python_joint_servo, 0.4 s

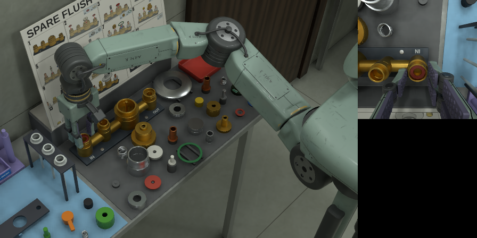R joints 10 105 -86 81 -75 96 -109, 714 303 81, 0 0 -100, -3 100 0, 34. Torso joints 570. Camera -94 815 1246, 45 -47 -76, -70 -72 4
arm.servo_j([0.178, 1.839, -1.509, 1.419, -1.313, 1.669, -1.906])
arm.gripper.move(0.034)
torso.move(0.570)

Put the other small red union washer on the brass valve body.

arm.servo_j([0.357, 1.884, -1.422, 1.602, -1.251, 1.701, -1.877])
arm.gripper.move(0.038)
